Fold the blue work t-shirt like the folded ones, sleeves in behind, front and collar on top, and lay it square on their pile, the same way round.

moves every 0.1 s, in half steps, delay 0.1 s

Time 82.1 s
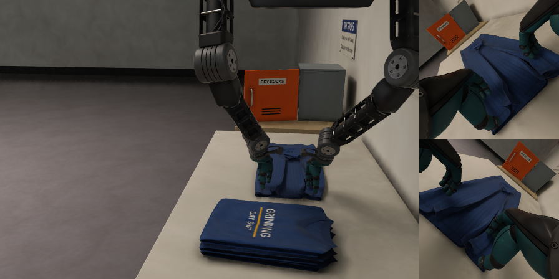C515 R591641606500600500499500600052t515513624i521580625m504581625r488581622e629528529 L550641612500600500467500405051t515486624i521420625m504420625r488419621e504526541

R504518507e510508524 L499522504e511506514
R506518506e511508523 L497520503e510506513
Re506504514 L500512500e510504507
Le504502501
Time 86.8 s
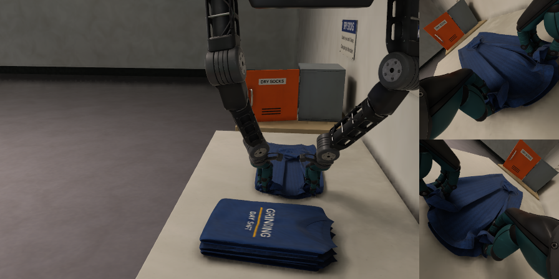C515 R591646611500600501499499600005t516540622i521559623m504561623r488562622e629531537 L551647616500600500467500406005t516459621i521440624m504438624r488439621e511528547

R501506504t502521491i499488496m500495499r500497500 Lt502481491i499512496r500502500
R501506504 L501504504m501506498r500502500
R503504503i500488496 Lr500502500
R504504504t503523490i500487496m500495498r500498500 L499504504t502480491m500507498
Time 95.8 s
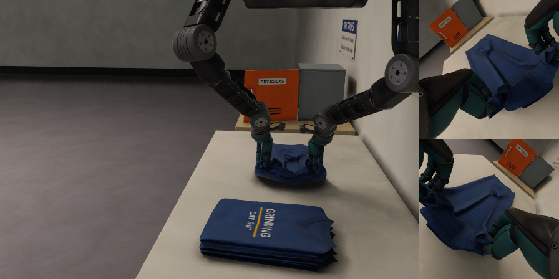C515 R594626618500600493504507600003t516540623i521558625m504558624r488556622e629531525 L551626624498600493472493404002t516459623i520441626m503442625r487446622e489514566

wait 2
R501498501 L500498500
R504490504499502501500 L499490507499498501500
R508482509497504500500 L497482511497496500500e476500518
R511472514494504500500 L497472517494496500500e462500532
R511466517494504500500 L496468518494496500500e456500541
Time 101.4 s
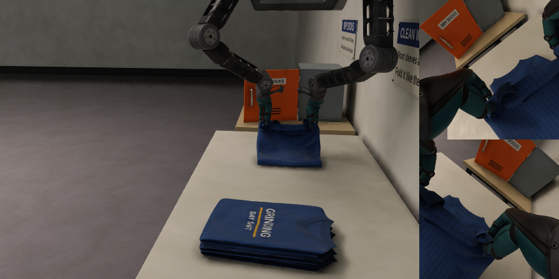C515 R616615729498599486511514598003t516540623i521558625m504558624r488556622e648532633 L567615736497599486479485403003t516459623i520441625m503442625r487446622e495515681

R506524528494502500500 L507524530
R506526528494502503500 L507526530494498500500
R507528530494502503500 L507528530493498501500
R508530528494502500500 L508530528493498501500
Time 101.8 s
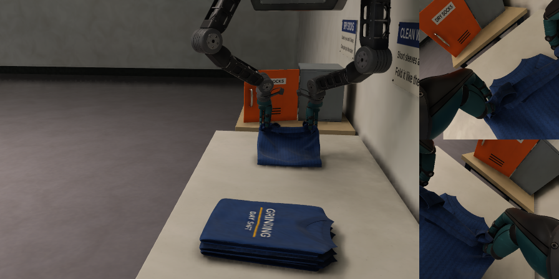C515 R617620734497598482512519597003t516540623i521558625m504558624r488556622e647533641 L568620742497598482480482404003t516459623i520441625m503442625r487446622e498519687

R506532528494502500500 L507532527494498503500
R504532524493502501500 L506532525496498501500
R506534523493502501500 L507532524494498500500
R504534521494502500500 L506534523493498501500
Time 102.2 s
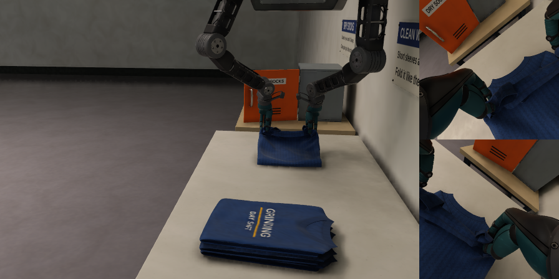C515 R618626740496597477513523596003t516540623i521558625m504558624r488556622e645534650 L569626748496597478482477404002t516459623i520441625m503442625r487446622e502524693

R504534518494502500500 L506534520493498501500
R504532516494502500500t503526488 L504534516494498500500
R504532516496502501500 L504532513494498500500
R503530511496502501500r500498499e504494544 L503530511496498501500
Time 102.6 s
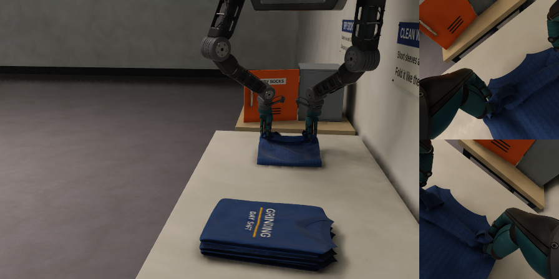C515 R619633743496596473515527595003t516540623i521558625m504557624r488556622e643533659 L570633751496596473483473405002t516459623i520441625m503442625r487446622e507527698

R503528508496502501500i499484494e508494542 L504526510496498501500
R504524507494502500500e507494538 L504524507
R501514504e500496523 L501514504497500500500
R500504503
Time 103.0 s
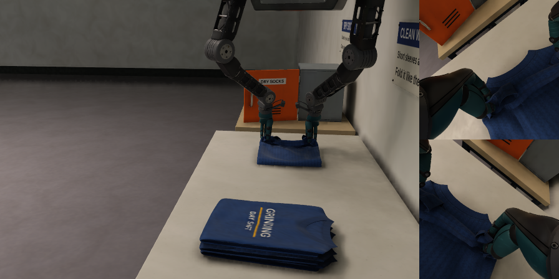C515 R619639745495595470516531594003t515540623i520558625m504557624r488555622e643532667 L571639753495595470485470406002t516459623i520441625m503442625r487446622e511529702

hold
hold
hold
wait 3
R500500503506498500500t503523490i500486495m501494498 L500500503506500500500
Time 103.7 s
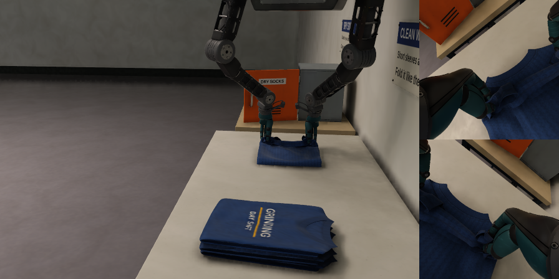C515 R619640745495595469516531594003t515540623i520558625m504557624r488555622e643532668 L571640753495595469484469406002t516459623i520441625m503442625r487446622e511529703

R500500503510498499500t502520492i500487496m501495499 L501502504508500500500t501482492i500514495m501506497r500499500
R500500503511498497500t501514495i500491497m500497500r500501500 L501502504510500499500t500496498i500505498m501501499r500495500
R500500506511500497500t500501499i501499499m500502500r500505500 L501500504511500497500t499509501i500497500m500495500r501493499
R501500507511500500500t500492501i501504500m500506501r500508500 L500500506513500499500t498511501i500496500m500494500r501492499
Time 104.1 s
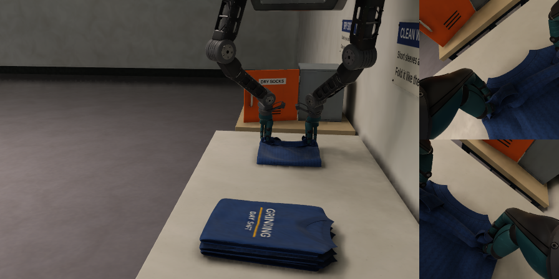C515 R619640746496597474515526595004t515539624i520558625m504558625r488555622e643532667 L571640754496596474484473405003t517460623i521441626m504442625r487445622e512529701

R501502504511500500500t500491501i501505500 L501500504513500499500t498512501i500495500m500494500r500493500e503500492
R501502504511500497500t499488500i500508500m500508500r500507500 L501500504510500499500t499509501i500495500m500495501r500493500
R499500504511500497500i500505500m500504500 L499500504510500499500i500495500m500495500r500494500e497498500
R500500506511500497500t500494500i500505500m500505500r500506500 L500502506511500497500t500504500i500495500m500496500r500495500e497500500
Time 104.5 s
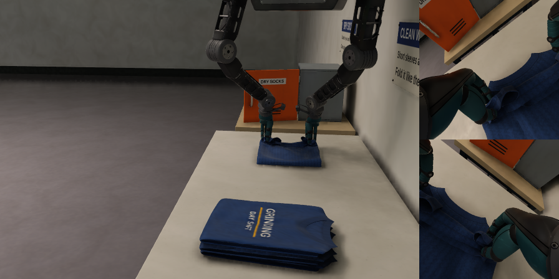C515 R620640748497598482515518597019t515530624i521564625m504564625r488564622e643533665 L571640756497598482484482403022t515472624i521436625m504435625r488435621e512529699

R504502504510500499500t500495500i500505500m500505500r500506500 L503502506511500497500t501504500i500495500m500496500r500495500e497500503
R500502506510500499500t500496500i500505500m500505500r500506500 L500502506511500497500t501504500i500495500m500496500r500495500
R500500503511500497500t500495500i500505500m500505500r500505500 L500500506510500499500t500504500i500495500m500495500r500495500e499500501
R500500503511500497500t500495500i500504500m500505500r500504500 L500500503510500499500t500505500i500496500m500495500r500496500e497500503
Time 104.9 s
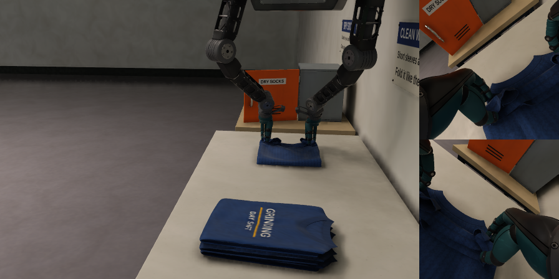C515 R620640749498599489516511598033t515523624i521571625m504571625r487571622e642533663 L572640757498599490484490402033t515477625i521429625m504430625r488428621e512529699

R501502504511500497500t500495500i500505500m500505500r500505500 L500500506513500499500t500505500i500496500m500495500r500496500e499500504
R501500507511500500500t500495500i500505500m500505500r500505500 L501502504511500497500t500505500i500496500m500495500r500495500
R500502503510500499500i500503500m500503500e503500497 L501502504510500499500m500497500
R500500503507500499500 Li500498500r500498500
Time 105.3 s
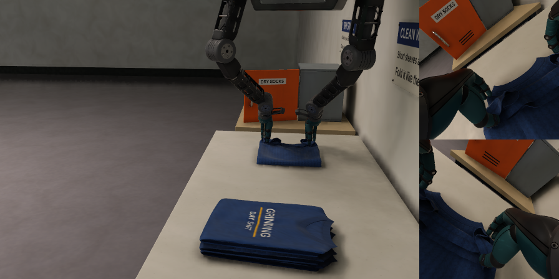C515 R620640750500600497516503599045t515517624i521577625m504577625r487577622e641533662 L572640758499600497484497401045t515483625i521424625m504423625r488423621e512529699

L501500501503500500500
hold
L500500500
hold
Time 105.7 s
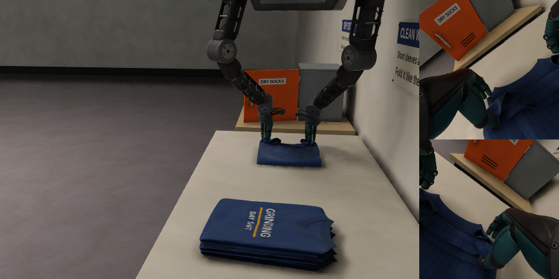C515 R620640751500600501516499599048t515515624i521578625m504579625r487579622e641533662 L572640759500600500484500401048t515484625i521422625m504422625r488421621e513529699

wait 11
R500502497508500500500 L499502496508498497500e499500499
R499502493517502497500 L499504493518498496500e499500501
R499506487521502496500e492500486 L497506489524500496500
R497506494521500496500e504500499 L500504494524500496500e504502510
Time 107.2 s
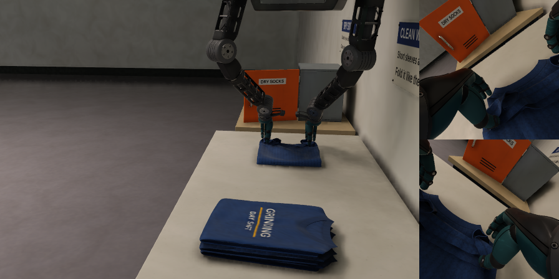C515 R620641751501600506516494598048t515515624i521578625m504579625r487579622e640533660 L572641758501600506485506401048t515484625i521422625m504422625r488421621e512529699

R501504507516498499500 L504504504
R500504514 L504504516506500497500e501504524
R500502520e507496530 L504504518e503504523
R500502520e507494533 L506504520
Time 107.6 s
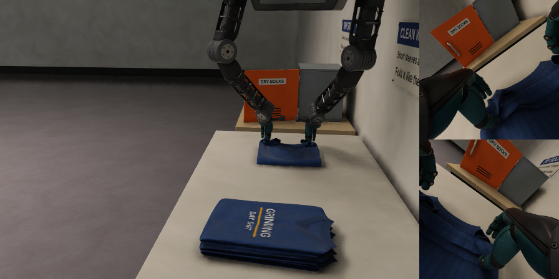C515 R620642751502599517516483597048t515515624i521578625m504579625r487579622e641533662 L572642759503598517485517403048t515485625i521422625m504422625r488421621e513530701

R504502521e506496531 L506502520
R503502520t501501501e501496527 L506500520
R501500521e501496527 L504500521
R501500518e500494525 L506500520
